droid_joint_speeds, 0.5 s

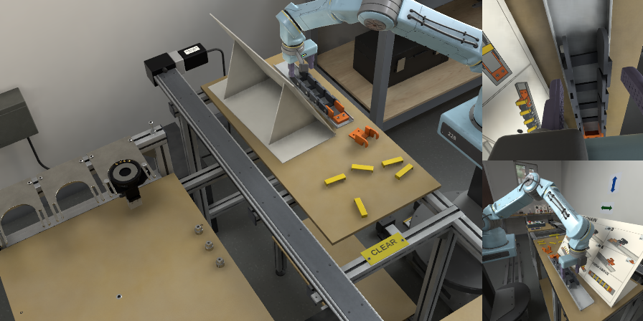R joints 35 59 -36 77 19 65 -5, 426 -503 55, 0 0 -100, -100 1 0, 60. Torso joints 521. Base. Camera 1260 767 1272, -30 -62 -73, -86 50 -7

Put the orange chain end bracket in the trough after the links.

[-0.43, -0.38, -0.02, 0.78, 0.16, -0.42, 0.00, 0.16, -0.002, 0.000, 0.000, 0.000]
